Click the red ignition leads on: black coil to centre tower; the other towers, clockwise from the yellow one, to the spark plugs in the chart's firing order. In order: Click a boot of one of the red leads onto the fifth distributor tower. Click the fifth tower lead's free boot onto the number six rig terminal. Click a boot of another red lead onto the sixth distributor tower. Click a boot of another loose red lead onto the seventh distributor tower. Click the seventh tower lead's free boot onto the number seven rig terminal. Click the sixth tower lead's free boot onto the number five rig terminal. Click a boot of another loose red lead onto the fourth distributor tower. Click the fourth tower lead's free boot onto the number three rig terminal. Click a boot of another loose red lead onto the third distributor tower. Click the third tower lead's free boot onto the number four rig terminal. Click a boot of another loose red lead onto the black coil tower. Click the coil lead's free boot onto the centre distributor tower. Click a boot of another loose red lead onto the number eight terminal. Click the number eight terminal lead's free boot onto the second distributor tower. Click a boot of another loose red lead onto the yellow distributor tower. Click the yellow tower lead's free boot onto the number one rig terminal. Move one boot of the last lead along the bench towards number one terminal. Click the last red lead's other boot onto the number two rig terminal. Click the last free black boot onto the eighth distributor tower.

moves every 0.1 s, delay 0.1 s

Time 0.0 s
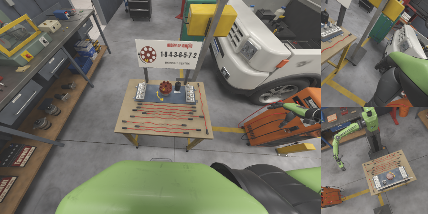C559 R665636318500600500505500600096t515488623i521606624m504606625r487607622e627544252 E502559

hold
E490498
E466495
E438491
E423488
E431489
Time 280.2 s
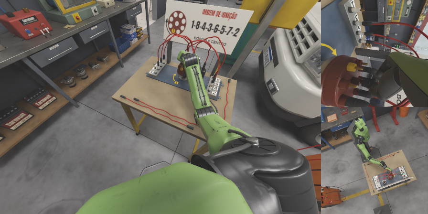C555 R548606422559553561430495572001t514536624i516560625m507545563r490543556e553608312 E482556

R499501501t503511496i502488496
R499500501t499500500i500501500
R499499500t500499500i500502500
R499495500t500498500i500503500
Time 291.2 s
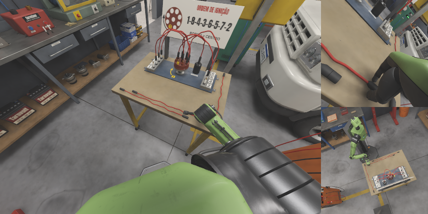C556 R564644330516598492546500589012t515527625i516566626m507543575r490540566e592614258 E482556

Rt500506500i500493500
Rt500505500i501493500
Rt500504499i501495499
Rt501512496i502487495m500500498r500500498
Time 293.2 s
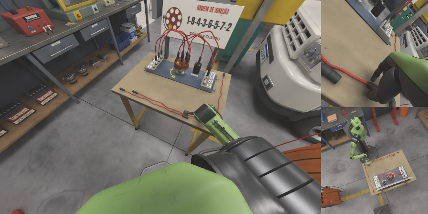C556 R564644330516598492546500589012t514528624i518566625m507543571r490540563e592614258 E482556

Ri498499500m500500502r500500502
Rt501506500i498498500m500500502
Rt500505500i499497500r500500501
Ri499496500
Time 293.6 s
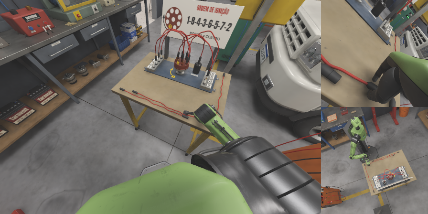C556 R564644330516598492546500589009t515530624i515567625m507543574r490540566e592614258 E482556

Rt500504500i500496500
Rt500504500i500496500
Rt500504500i500496500
Rt500500499i500499500
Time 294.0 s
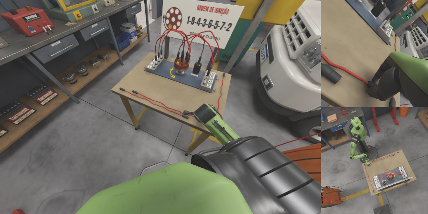C556 R564644330516598492546500589003t515534625i515563625m507543574r490540566e592614258 E482556

Rt501508497i501492497m500500498r500500499
Rt502517494i503484494m500500497r500500497
Rt503522492i504479492m500500497
Rm500500497r500500497
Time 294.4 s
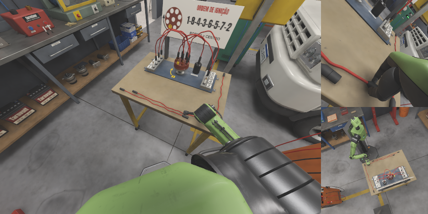C556 R564644330516598492546500589001t515536624i516561625m507543572r490540564e592614258 E482556

Rm500500497r500500497
Rt502520492m500500497r500500497
Rm500500497r500500497
hold
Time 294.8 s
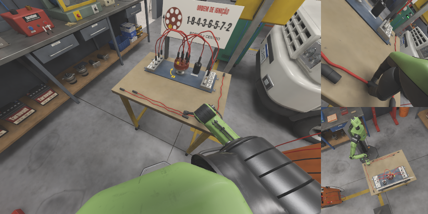C556 R564644330516598492546500589001t515537624i517561625m507543569r490540560e592614258 E482556

R501494502502499499500t503520492m500500497r500501497
R503485505504497497500
R506482513507496497500m500500497
R508488524510497499500m500501498r500501499
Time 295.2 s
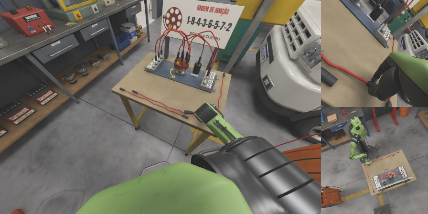C556 R565640332519598496544495590001t515537624i517561625m507543565r490541557e594613259 E482556

R510495533512497501500
R511499537512497502500
R512500538513497503500m500501499r500501499
R513500539513496505500
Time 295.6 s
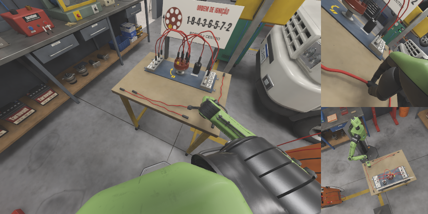C556 R569638346517598513540481590001t515537624i517561625m507544564r490542556e600606263 E482556

R515499539513495505500
R517498540513495506500
R519496541513494507500
R521494541513493508500
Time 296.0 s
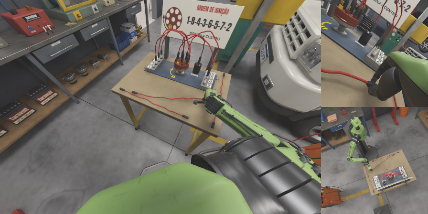C556 R575638364508595531536468588001t515537624i517561625m507545563r490543556e607598266 E482556

R523490540512492508500
R525486539512491509500
R527482537511489510500
R527479533509488511500t504520492
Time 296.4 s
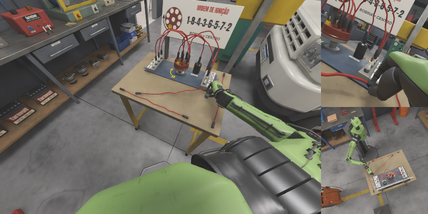C556 R583635378495589545531459586001t515537624i517561625m507545563r490543556e613587271 E482556

R527475527508488511500
R527471522506487511500
R527467516505486511500
R527464510503486511500
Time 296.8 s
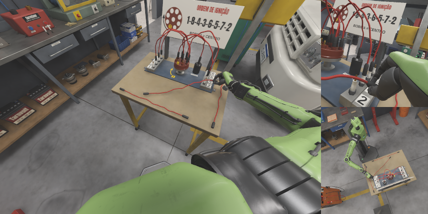C556 R595622391470580552521453586001t516537624i517561625m507545563r490543556e617573277 E482556

R526459504501486511500
R525455498499485511500
R523451493498485510500
R521449487496485510500
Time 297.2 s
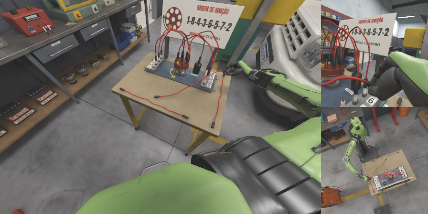C556 R605607392450574545512454588001t516537624i517561625m507545563r490543556e618561281 E482556

R518448483495486509500
R515451481494487507500
R511456480494488505500
R507462481494490504500
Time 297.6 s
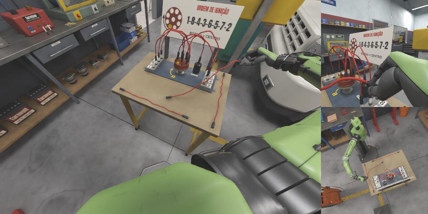C556 R613584384433569527498462592001t516537624i517561625m507545563r490543556e617549285 E482556

R504473485495493503500
R501487492
R500498497499499501500
hold
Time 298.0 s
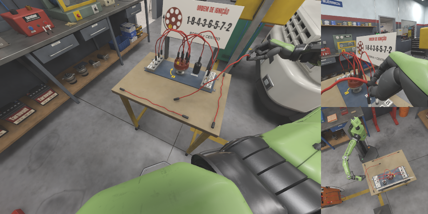C556 R615574379429568518491467594001t516537624i517561625m507545563r490543556e616542287 E482556

hold
Rt505520492
hold
B507500501
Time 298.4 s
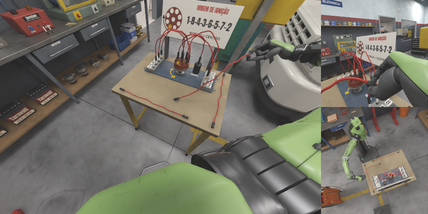C556 R615575379429568517491467594001t517536624i517561625m507545563r490543556e616543287 E482556

B519500501
B534500500
B547500499
R498501504 B556500499
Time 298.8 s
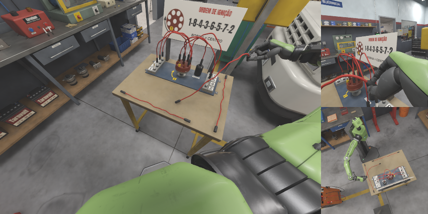C555 R615574379429568518492466594001t518536624i517561625m507545563r490543556e617543286 E482556

Rt502520492 B561500500
B562500500
B559500500
B551500499
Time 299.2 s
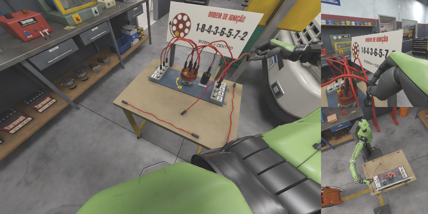C556 R615575379429568518491467594001t518536624i517561625m507545563r490543556e617543284 E482556

B539500500
B525500500
B511500500
hold
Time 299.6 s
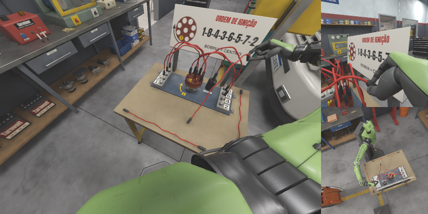C556 R615575379429568517491467594001t518536624i517561625m507545563r490543556e617542286 E482556

hold
Rt501519492i502480491
hold
hold
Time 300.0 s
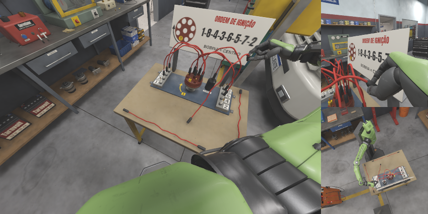C556 R615574379429568518491467594001t517536624i517560625m507545563r490543556e616543288 E482556

hold
hold
R507515499495507505500
R515532499490514511500
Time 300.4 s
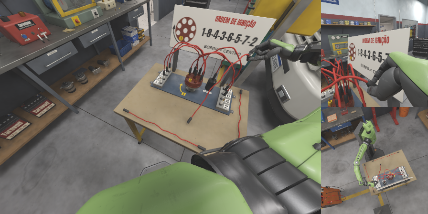C556 R615575379428568518492467594002t517536624i516560625m507545563r490543556e616543288 E482556

R521544498486518515500
R523547496486520516500
R522548494486520516500
R518548493488520516500
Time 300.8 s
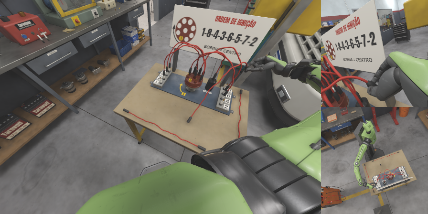C556 R623593378421555526523487597002t517536624i516560625m507545563r490543556e618552284 E482556

R509545496491518517500
R498541502496516518500
R484531510501513518500
R473522515505510516500
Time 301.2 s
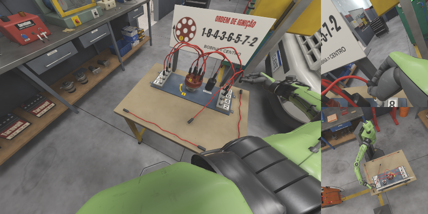C556 R625610378417537542547506588002t517536624i516560624m507545563r490543556e618565279 E482556

R474515515505507512500
R482512510503505508500
R492507504501503504500
R498503501
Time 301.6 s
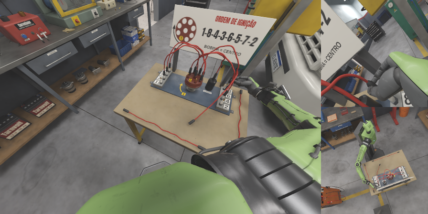C556 R616616383417521551554509584002t517536624i516560624m507545563r490543556e615578277 E482556

hold
hold
hold
hold
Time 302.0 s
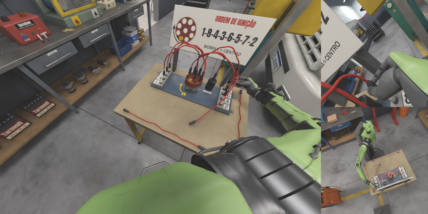C556 R616616383417521552554509583002t517536624i516560624m507545563r490543556e615579277 E482556

hold
R500501501500501500500
R501503501500502500500t501520492i503480492
R501504501500502500500
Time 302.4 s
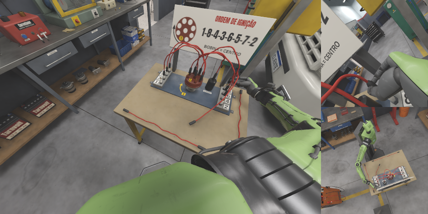C556 R616616384417521552555509583002t517536624i516560624m507545563r490543556e615579277 E482556

R500504500
R499503500500501500500
R499503500
R500504500500501500500
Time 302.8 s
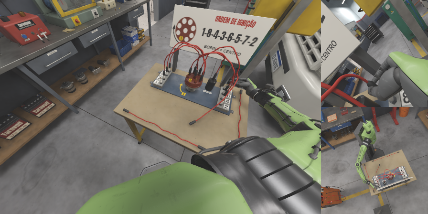C556 R616618384418521554557509582001t516536624i516560625m507545563r490543556e614580276 E482556

R500504500
hold
hold
hold
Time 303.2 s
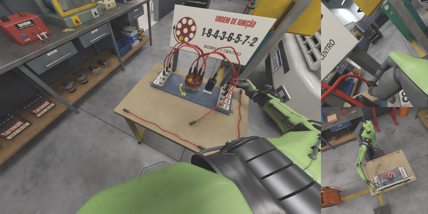C556 R616619384419521555557509581001t516536624i516560625m507545563r490543556e614581276 E482556

R499503499501500500500t502523491i504477490
R499506499502500499500t503525489i505474488
R499507499502501499500t503526489
R500508499501501499500
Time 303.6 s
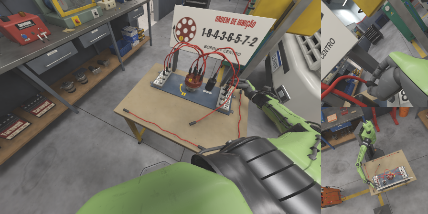C555 R616620384419520555558507581001t517536624i519560625m507545563r490543556e613583277 E482556

R500509499
R500509499
hold
hold
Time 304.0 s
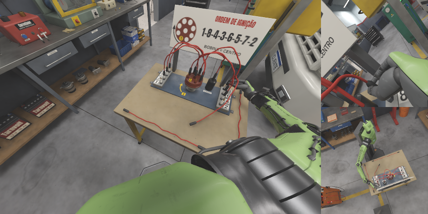C555 R616622384420520556558506581001t517536624i516560625m507545563r490543556e612584277 E482556

R499505499499500500500
hold
hold
hold
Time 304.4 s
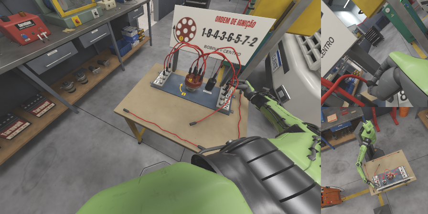C555 R616622384420520556558506581001t517536624i516560625m507545563r490543556e612584277 E482556

hold
hold
R499503501t501517493i502482493
R499502503499501500500t500504499i500496499
R498501503t500499500i500501500
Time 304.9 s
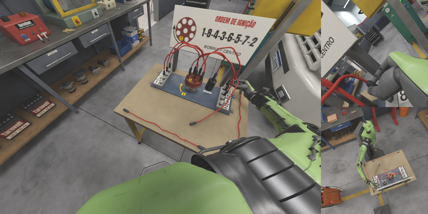C555 R616622384420520556558506581001t517536624i516560625m507545563r490543556e612584277 E482556

R499500501t500498500i501503500
R499495501500498500500
R499489501500497500500
R499490500
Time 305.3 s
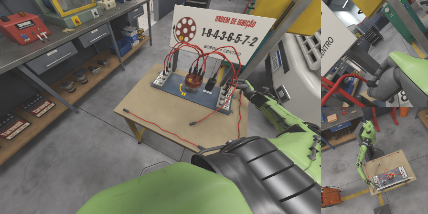C556 R616621384420520556558506581006t516533624i516563625m507545563r490543556e612584276 E482556

R500496500i500498500
Rt499497500i499499500m500499504r500499504
Ri499500500m500499506r500497506
Rt499502501i499500501m499499511r500498510
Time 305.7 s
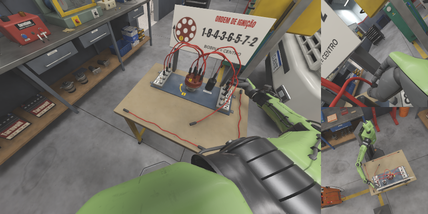C556 R616619384419520555557506582005t516533624i516562625m507545564r490542557e613582277 E482556

Ri499498501r500499507
Rt500505500i500497500
Rt500506500i501495500m500500501
Rt499502499i500498499
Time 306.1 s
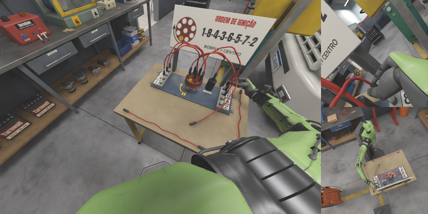C556 R616619384419520555557506582004t515534625i515562626m506544574r490540566e613582277 E482556

R500500500t501516494i502484494m500500498r500500499
Rt503530486i505471486m500500497r500500497
Rt506541477i509462477m500500497
Rt505540477i508462477m500500497r500500497
